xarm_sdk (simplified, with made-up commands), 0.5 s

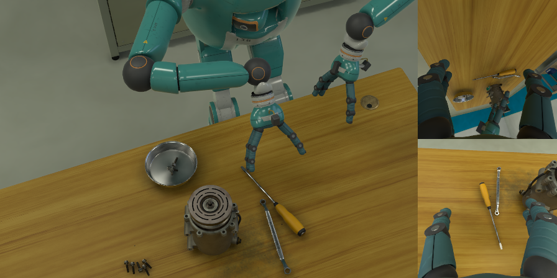R 618 -107 169, 68 1 -73, 9 -99 8, 126, tips 0 -76 146, 12 74 146, -12 74 146. L 496 106 160, 34 -34 -88, 94 21 28, 126, tips 0 75 145, 12 -74 146, -12 -74 146. Camera 1522 -479 1729, -54 12 -83, 28 96 -4
right.set_servo_cartesian([617.6, -106.6, 168.8, 174.1, -42.7, 9.3])
right.set_gripper_position(850)
right.move_thumb(0.0, -75.7, 145.6)
right.move_index(11.5, 74.5, 146.2)
right.move_middle(-11.5, 73.7, 146.4)
left.set_servo_cartesian([496.1, 105.7, 159.9, 162.2, 23.1, 95.5])
left.set_gripper_position(850)
left.move_thumb(0.0, 75.1, 145.4)
left.move_index(11.5, -73.9, 146.5)
left.move_middle(-11.5, -73.8, 146.2)

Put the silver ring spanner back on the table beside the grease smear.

finish()
